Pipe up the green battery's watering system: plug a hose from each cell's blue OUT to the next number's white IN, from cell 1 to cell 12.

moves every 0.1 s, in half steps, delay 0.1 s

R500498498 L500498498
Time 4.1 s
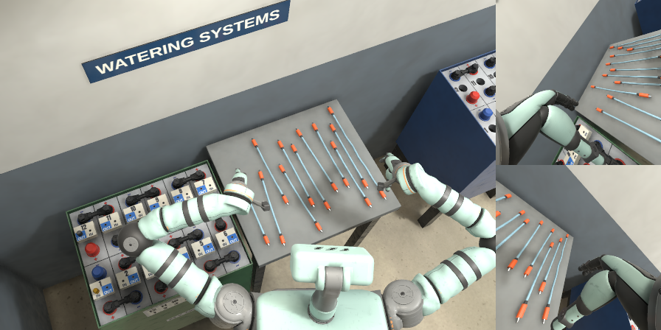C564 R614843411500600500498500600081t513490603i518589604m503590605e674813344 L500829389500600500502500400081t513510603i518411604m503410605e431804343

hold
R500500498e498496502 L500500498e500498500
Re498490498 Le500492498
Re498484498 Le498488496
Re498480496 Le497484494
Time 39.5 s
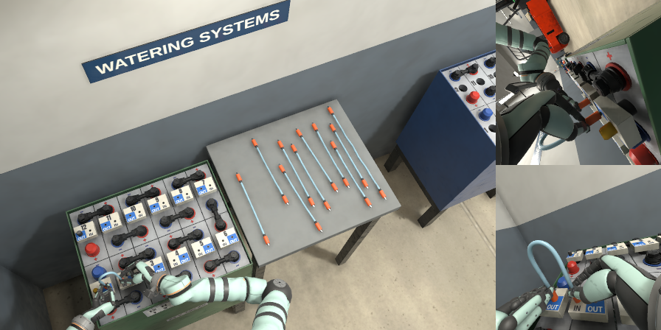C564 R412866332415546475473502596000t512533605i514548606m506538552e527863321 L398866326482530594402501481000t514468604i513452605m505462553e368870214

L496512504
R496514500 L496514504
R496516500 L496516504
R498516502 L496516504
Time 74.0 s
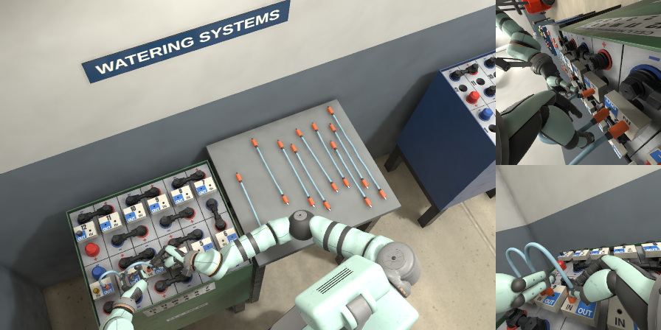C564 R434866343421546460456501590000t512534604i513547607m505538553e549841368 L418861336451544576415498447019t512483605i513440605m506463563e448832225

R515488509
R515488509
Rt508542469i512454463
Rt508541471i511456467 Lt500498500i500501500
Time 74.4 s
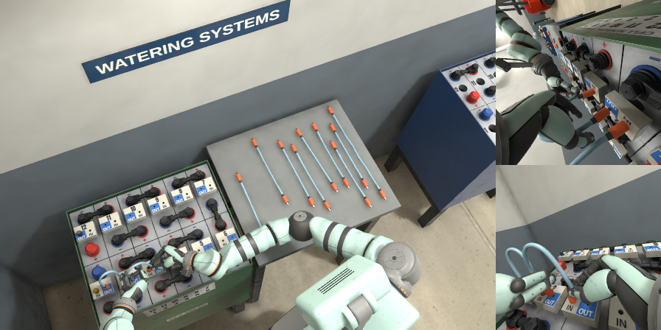C564 R434866343421546460456501590000t512534604i513547607m505538553e548841367 L418861336451544576415498447019t512483605i513440605m506463563e448832225

R519486508t506535478i509461474m500500501 L508496499t500494500i500505500
R523484510t503515492i504481490m500499504 L508498495
R525482512t501493499i500504498m500500505 L505500493t500495500i500505500
R527480511t501487500i500511499m500499507 L505500493t501492498i501507498m500500499
R528480515t501484501i500510498m500500503 L508500495t501500500i500501500m499500500
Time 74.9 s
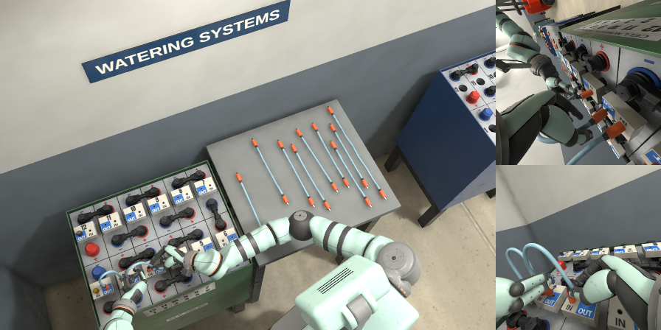C564 R434865342421546460455501589000t512534603i513550606m505537556e549841367 L417862335452544576415498447011t512477605i513444605m506463563e448832224

R517490506t500490501i499509500m500500502 L506502495t501494499i501506499m500500499
R502496502t500497500i499503500m500500502 L497506494t501487496i502513496m500500497
R498498500 L493506495t499502500i499498500m500500501
R502496500 L498500496t499506501m500500501
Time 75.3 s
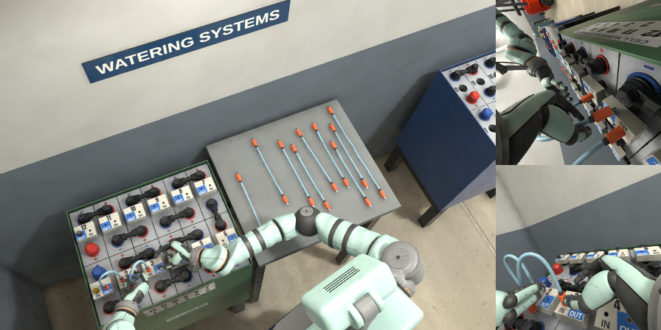C564 R438863345420546461456501590014t513521604i513558605m505537560e551841370 L419863334451544576415497447001t514471603i514452604m505463561e449834224

Lt498510503i498491503
Lt499507501
Lt500504501
Lt500502500
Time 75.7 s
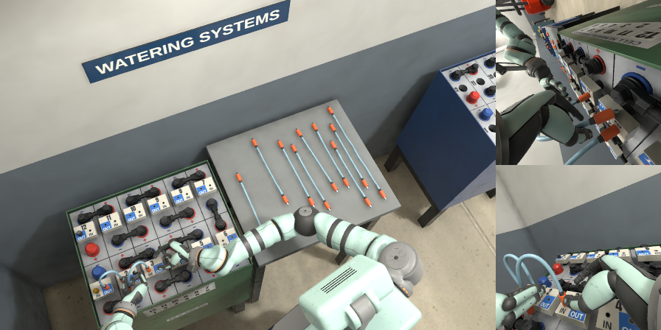C564 R438863345420546461456501590014t513521604i512558605m506536562e551841371 L418863334451544576415497447011t512478605i513446606m505463562e449834224

hold
R502496498 Lt500499500
Lt500498500
Lt500497500
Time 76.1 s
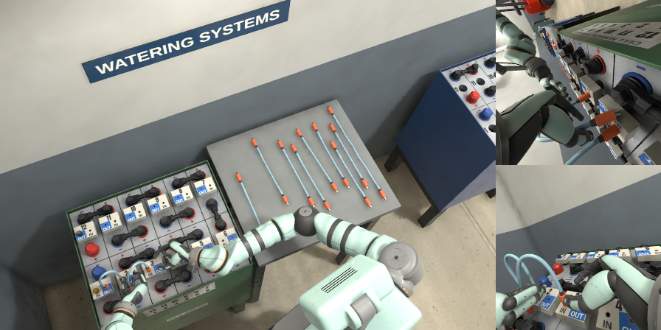C564 R438863345420546460456501590014t513521604i512558605m506536562e551841370 L418863334451544576415497447013t512480605i513446606m505463562e449834224

hold
Lt500497500
Lt500498499
Lt500498499
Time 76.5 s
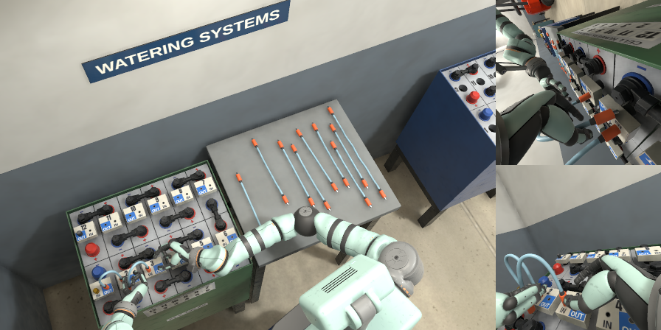C564 R438863345420546460456501590014t513521604i512558605m506536562e551841370 L418863334451544576415497447010t512477605i513446606m505463562e449834224

hold
hold
L501496492
L500498484
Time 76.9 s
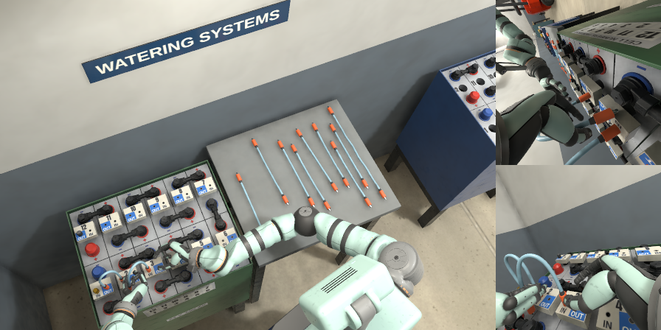C564 R438863345420546460456501590014t513521604i512558605m506536562e551841370 L418863334451544576415497447008t513475604i513446606m505463562e449834224

L502500482
L502500482
L502500482
L502502484t500501501
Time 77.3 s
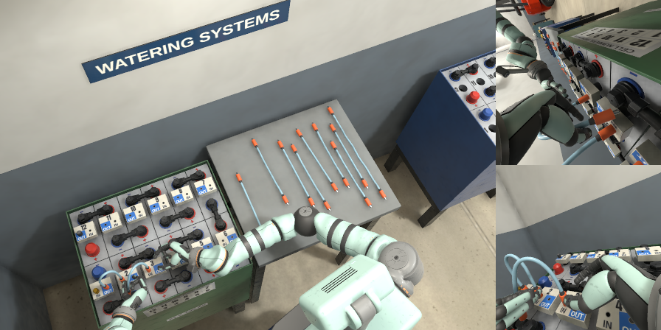C564 R438863345420546460456501590014t513521604i512558605m506536562e551841370 L418864330451544576415497447008t513475604i513446606m505463562e451835221

L501502486
L499502488
hold
L502496498
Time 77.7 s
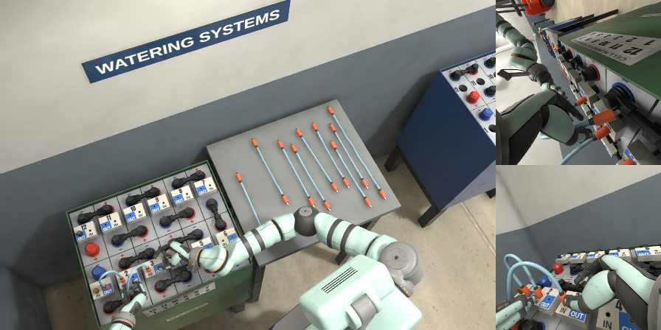C564 R438863345420546460456501590014t513521604i512558605m506536562e551841370 L417865327451544576415497447009t512476605i513446606m505463562e452835219

hold
hold
L504496500
L503494494t500503500i500496500
L504492482t500506500i500494500
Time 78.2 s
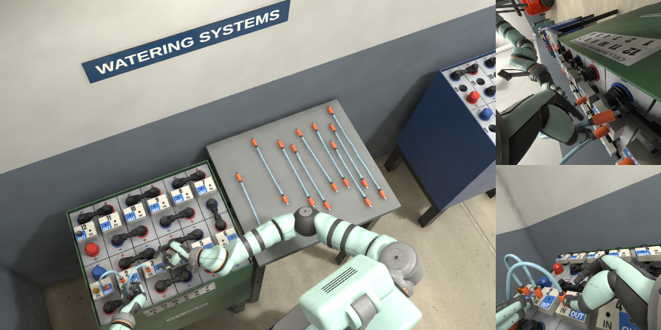C564 R438863345420546460456501590014t513521604i512558605m506536562e551841370 L417865327451544576415497447009t512476605i513446606m505463562e452835219

L505490469
R504494498 L508484459
L511480451e522496462
L513478445e526496459
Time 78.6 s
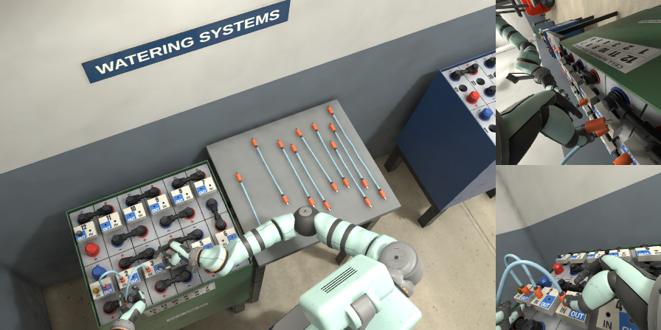C564 R438862345420546460456501590014t513521604i512558605m506536562e551841370 L418863319451544575415497447018t512482605i513440606m505463562e456833211

L517478442e530498457
L521476444e534506459
L525478449
L528480455
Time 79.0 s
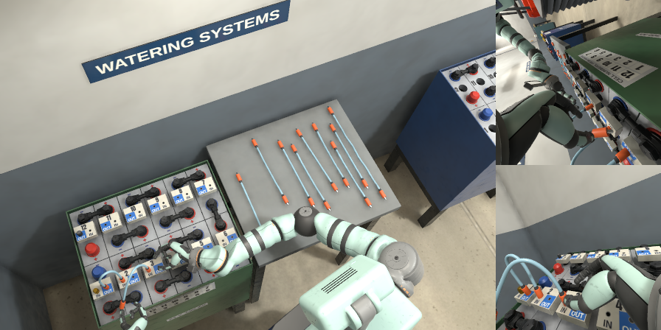C564 R438863345420546460456501590014t513521604i512558605m506536562e551841370 L421859308451544575415497447018t512482605i513440606m505463562e462833203

L526482461
L521486470
L514490481
L509494489
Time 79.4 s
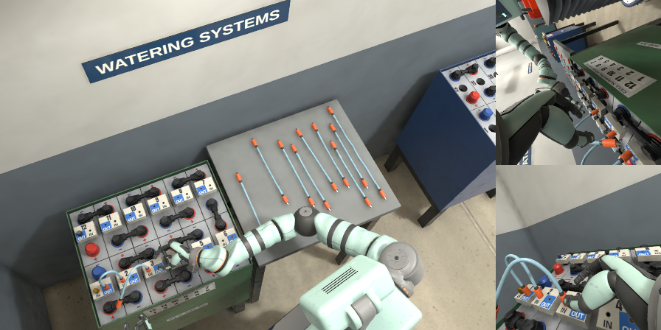C564 R438862345420546460456501590014t513521604i512558605m506536562e551841370 L426856299451544575415497447018t512482605i513440606m505463562e469831195

L506496495
hold
hold
hold
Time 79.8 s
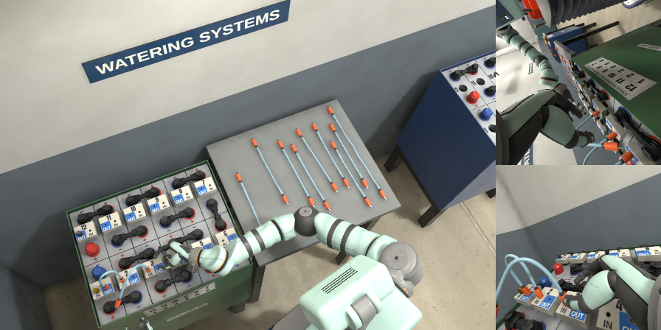C564 R438862345420546460456501590014t513521604i512558605m506536562e551841370 L427856298451544575415497447018t512482605i513440606m505463562e470832194

hold
R506496501 L502496502498500500500t500497500i500502500
R518490502500492500500 L494494517492502505500t500491500i500506500
R533480505500484500500 L483492532485506508500i500506500e453456533
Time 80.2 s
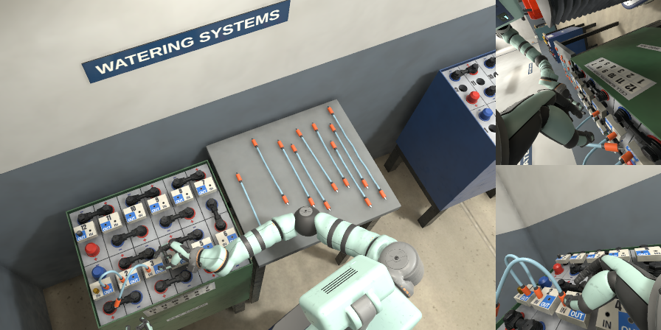C564 R439862345421546459454501589014t513521604i512558605m506536562e552841372 L426856299451545575415495448014t512479605i513442606m505463562e468830196

R543476510500478500500 L478490544475508512500t500494499i500507499
R547474512498476500500e541488548 L477490548469510515500t501488497i501512497m500500499
R539480508498480500500e534492535 L482488538469508515500t500499500i500502500m500501500
R526488503500486500500 L490486521469504517500t500501500m500500501
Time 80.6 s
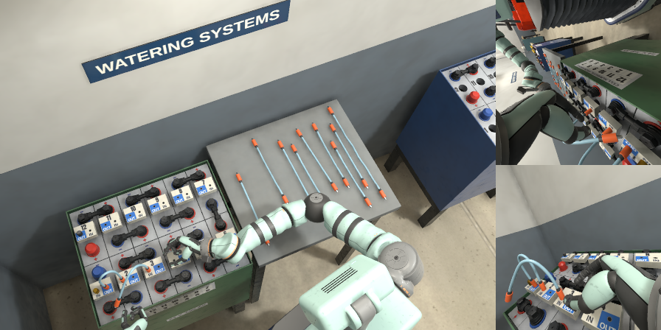C564 R448858347429546447441502581014t513521604i512558605m506536562e560838382 L421855309451555567413476457000t513469604i513452604m505463562e455814207

R516492498 L500486504469504517500m500500501
L507484493468504517500i500499500
L509484493468502517500
L508488497469502515500
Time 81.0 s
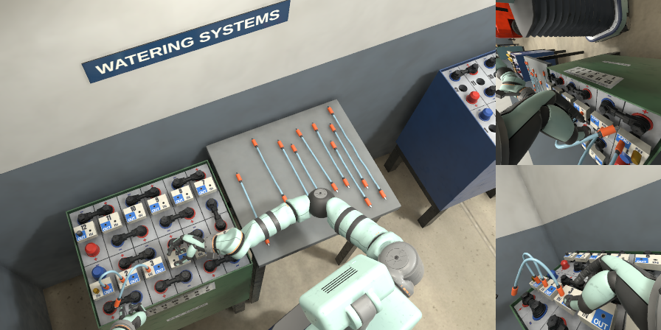C564 R450857346430546445438501579014t513521604i512558605m506536562e562838384 L420853309446563556416458466004t513473604i513449605m505463563e453803212

L503494506473502513500
L495498515479502510500
L492502519488500505500
L492504521496500502500
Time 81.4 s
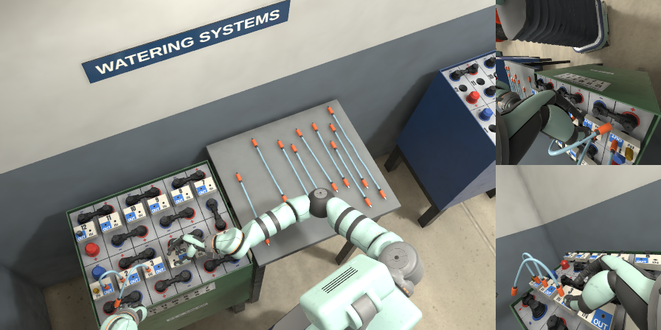C564 R450857347430546445438501579014t513521604i512558605m506536562e562838384 L419853310441567545420445475004t513473604i513449605m505463563e449804218

L495502515
L499498508
L502498504
hold
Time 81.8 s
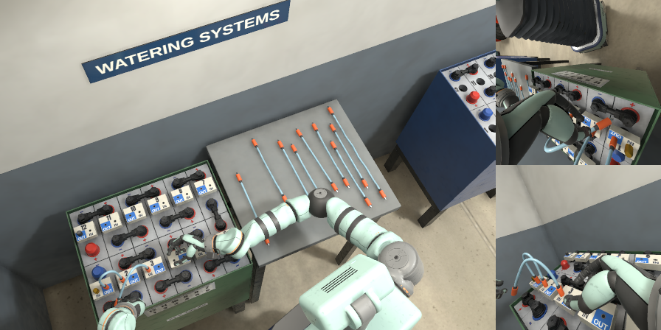C564 R450857347430546445438501579014t513521604i512558605m506536562e562838384 L418854313440567544420445476004t513473604i513449605m505463563e447809221

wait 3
R502498500
hold
hold
R502496500
hold
hold
L488512505500502500500
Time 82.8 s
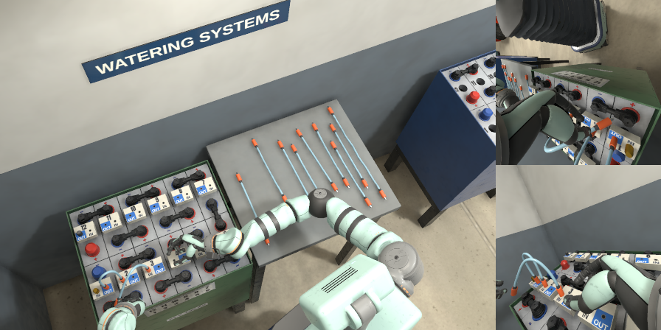C564 R450857347430546445438501579014t513521604i512558605m506536562e562838384 L418854313440567545420445476004t513473604i513449605m505463563e447809222

L475528508500506500500
L477524512500506500500
L487512513
R504496500500498502500 L497504510500502502500
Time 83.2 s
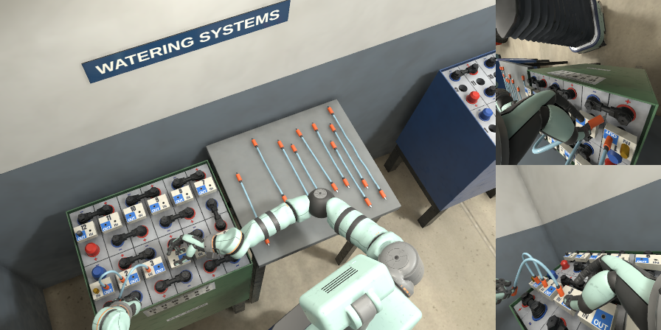C564 R450857347430546445438501579014t513521604i512558605m506536562e562838384 L413858315442567546419445478004t513473604i513449605m505463563e445814225

L500500504
R504496500500500500500
hold
hold
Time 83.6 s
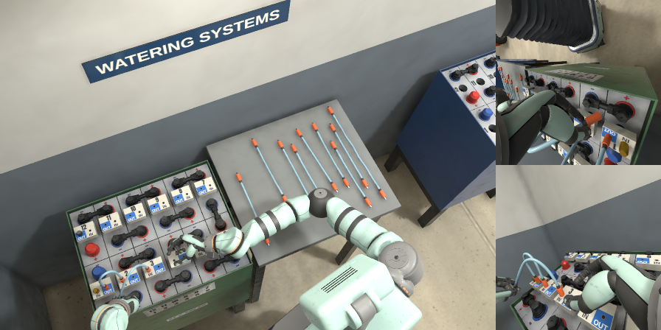C564 R450857347431546444438501578014t513521604i512558605m506536562e562838384 L412860317442567547419445479004t513473604i513449605m505463563e445816226

Lt500497500i500502500
Lt500495500i500504500
hold
Lt500496500i500504500
Lt501496499i501504499m500500499
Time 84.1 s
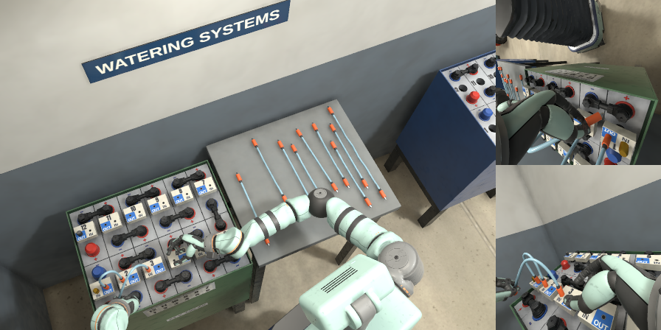C564 R450857347431546444438501578014t513521604i512558605m506536562e562838384 L412860317442567547419445479000t513470605i513451606m505463563e445816226

Lt501491497i502509497m500500498
Lt501487496i502513496m500500497
Li502512496
Lm500500497
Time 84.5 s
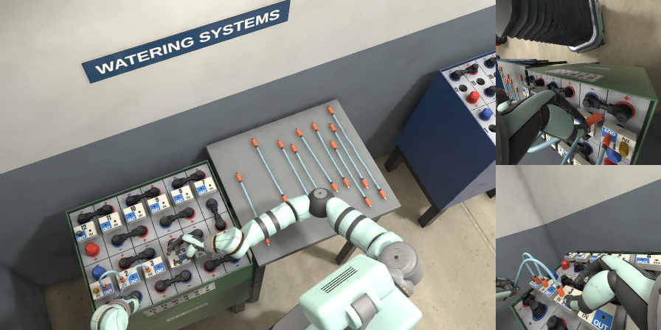C564 R450857347431546444438501578014t513521604i512558605m506536562e562838384 L412860317442567547419445479000t513470605i513452606m505463560e445816226

Li502512496
Lm500500497
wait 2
L504494500t501486495i502512495m500500497
L504492500
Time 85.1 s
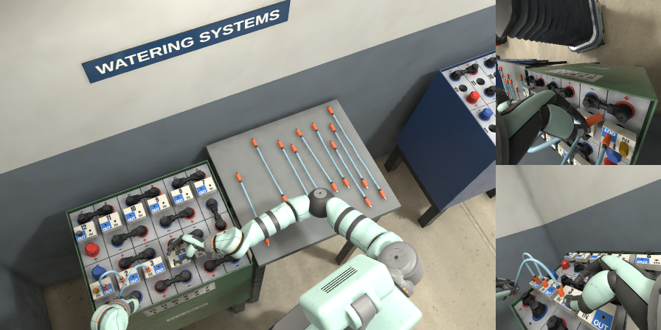C564 R450857347431546444438501578014t513521604i512558605m506536562e562838384 L412860317442567547419445479000t513470605i514453606m505463557e445816226

L502490500
L502490500m500499498
hold
hold
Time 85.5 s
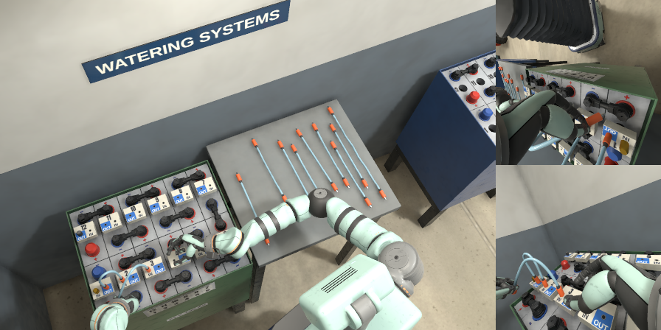C564 R450857347431546444438501578014t513521604i512558605m506536562e562838384 L412859317442567547419445479000t513469605i514452606m506463554e445816226

hold
L504482500t502476490i504523489m500500501
L504470500502500500500t505463478i508536477
L504466500508500495500t507456469i510541467
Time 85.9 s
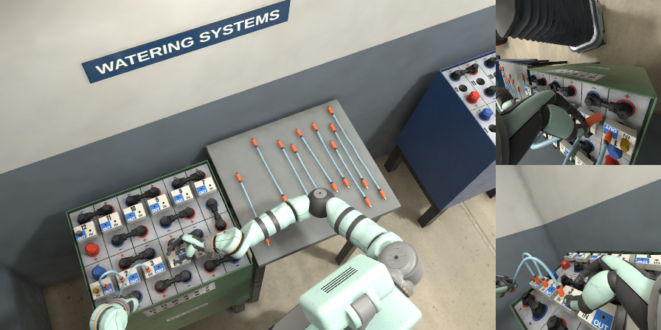C564 R450857347431546444438501578014t513521604i512558605m506536562e562838384 L412856317442567547419445479000t513468605i514452606m506462553e445815226

L506466499515500489500
R504496498 L508470501521498484500t507457468m500500499
L508474501526498481500i511542466
L510478501528498481500
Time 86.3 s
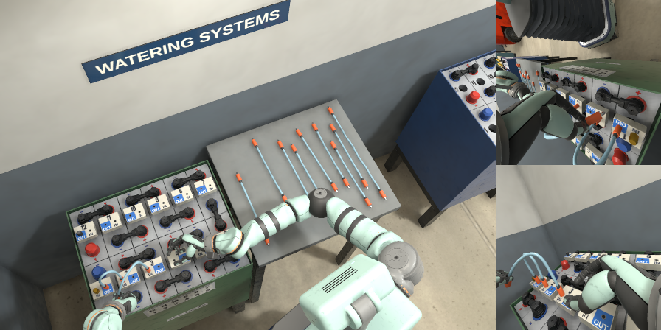C564 R450857347431546444438501578014t513521604i512558605m506536562e562838384 L414850317449565557414458471000t513467604i513452606m506462553e446813222

L510482501528498481500
L510488503530500481500
L512492503530500481500
L512494503528498481500
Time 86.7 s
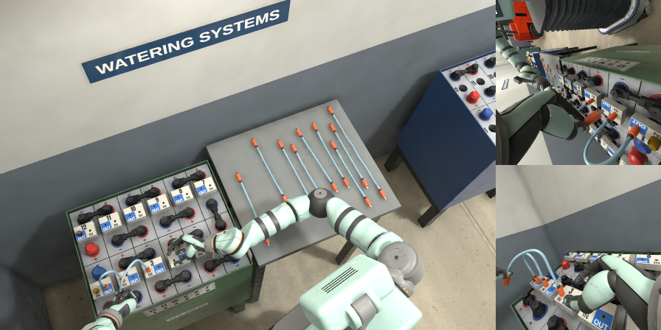C564 R450857347431546444438501578014t513521604i512558605m506536562e562838384 L416847318457559569410476464000t513467604i513451606m506462553e448817219

L511496505528498481500e511548493
L511498513527498483500e508550503
L511502527523498486500e504560520
L507516556513498493500e494564547
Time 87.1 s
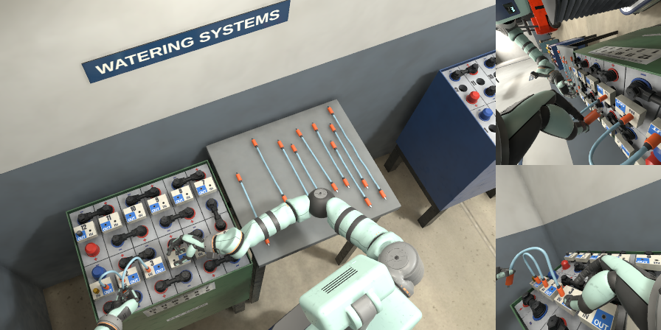C564 R450857346431546444438501578014t513521604i512558605m506536562e562837384 L417847321463549579409496460000t513467604i513451606m506462553e450827217

R504496500 L503530574
L502540560500498500500
L503548534
R504496498 L505542514500498502500
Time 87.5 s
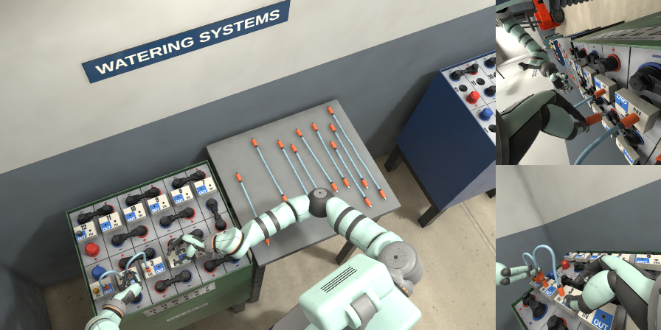C564 R450857347431546444438501578014t513521604i512558605m506536562e562838384 L417855334463547580409500458000t513467604i513451606m506462553e449838228

L504530504
L502516500
L504508500
hold
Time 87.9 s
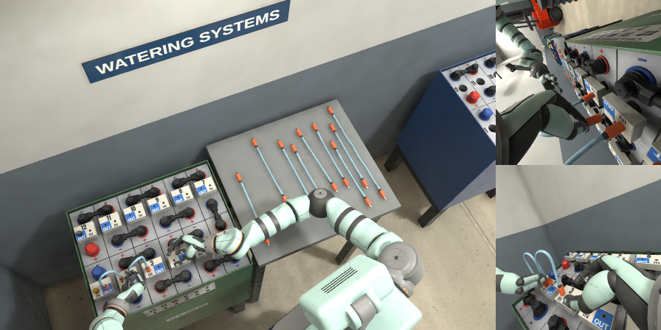C564 R450857346431546444438501578014t513521604i512558605m506536562e562838384 L417862335463547580409500458000t513467604i513452606m506462553e450843230

hold
hold
L508496495
L511498493
L509502493
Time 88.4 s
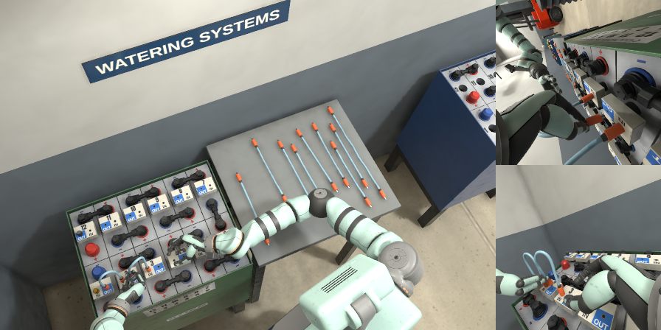C564 R450857346431546444438501578014t513521604i512558605m506536562e562838384 L418862335463547580409500458000t513467604i513452606m506462553e451843230

L506504497
L502506500
L502508502
hold
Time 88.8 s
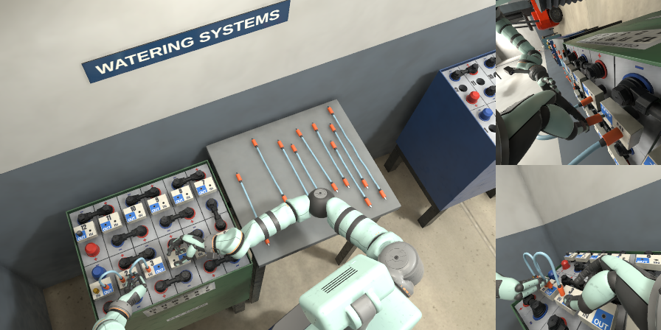C564 R450857346431546444438501578014t513521604i512558605m506536562e562838384 L419864334463547580409500458000t513467604i513452606m506462553e451844229

L502502500
L500502500
L496502502
L494504505
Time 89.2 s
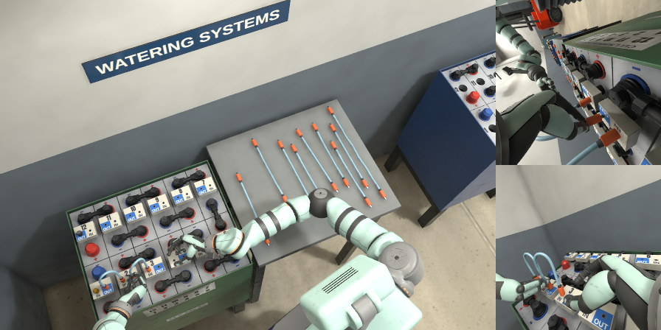C564 R450857346431546444438501578014t513521604i512558605m506536562e562838384 L418864334463547580409500458000t513467604i513452606m506462553e451845229

L496506504
L498506502
L498508500
hold
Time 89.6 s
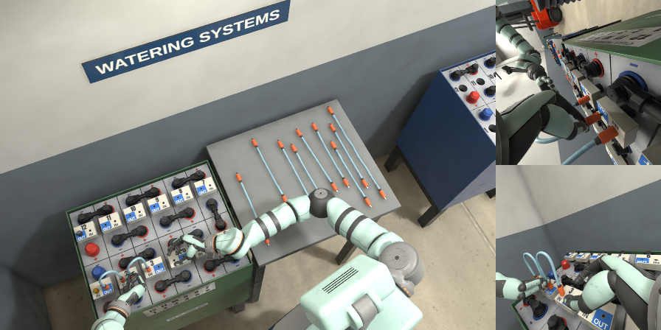C564 R450857346431546444438501578014t513521604i512558605m506536562e562838384 L417865334463546580409500458000t513467604i513452606m506462553e451845230

hold
hold
L500514504
L498520504
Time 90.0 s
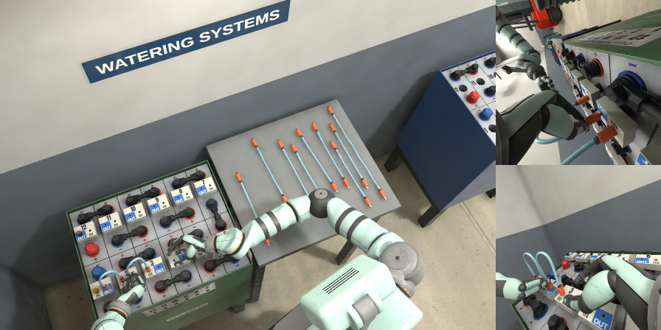C564 R450857346431546444438501578014t513521604i512558605m506536562e562838384 L417865334463546580409500458000t513467604i513451606m506462553e451845230

L500518502
L500516502
hold
hold
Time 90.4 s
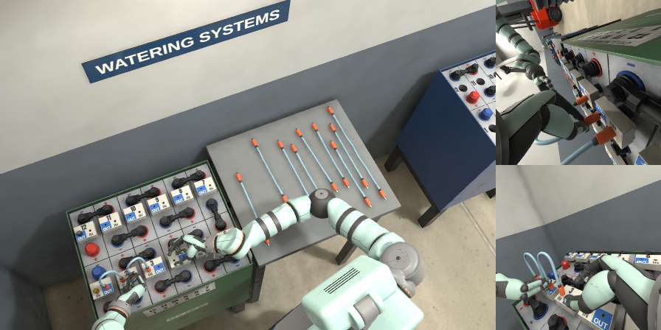C564 R450857346431546444438501578014t513521604i512558605m506536562e562838384 L417866335462546580409500458000t513466604i513451606m506462553e452846231

L498520500
L500522500
L500522500
hold
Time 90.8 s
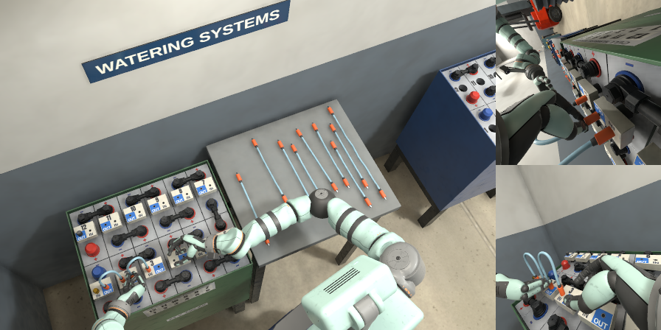C564 R450857346431546444438501578014t513521604i512558605m506536562e562838384 L417867335463546580409500458000t511466604i513451606m506462553e452847231

hold
L500508500
L500502500
L502498500
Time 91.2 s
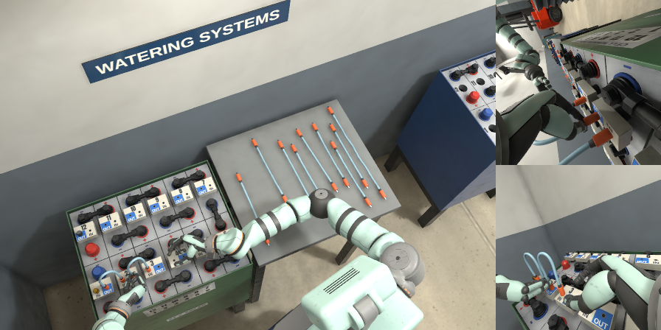C564 R450857346431546444438501578014t513521604i512558605m506536562e562838384 L417867335463546580409500458000t511465603i513450606m506462553e452847231

L502494500
L502492498e496490498
L504492498
hold
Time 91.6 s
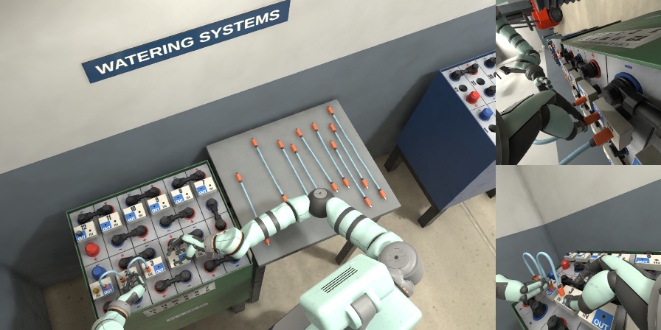C564 R450857347431546444438501578014t513521604i512558605m506536562e562838384 L417867335463547580409500458000t511465603i513450606m506462553e451846230

hold
L506492501t509461472i511542469
R504496500 L508492501t507469481i508536478m500500502
R506486503502500500500 L510486495t503490495i503516493m500501503
